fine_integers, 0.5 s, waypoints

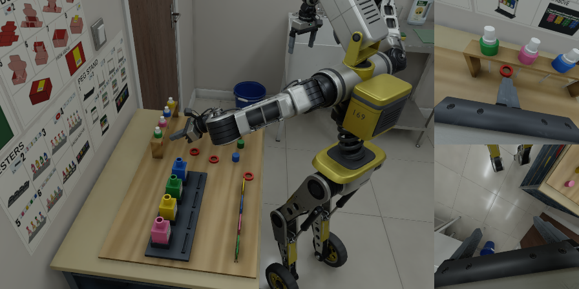R 389 -110 295, 0 0 -100, 0 100 0, 110. L 415 515 55, 56 63 -54, 74 -67 0, 0. Base. Camera -541 986 899, 62 -45 -64, -57 -82 2
38856,-10952,29473,6,31414,3,11000,41535,51503,5503,-22470,-9986,-12251,0,0,0,0

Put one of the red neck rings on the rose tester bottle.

38862,-10941,29471,4,31415,0,11000,44584,55154,3904,-22463,-9994,-12249,0,-7,-1,0
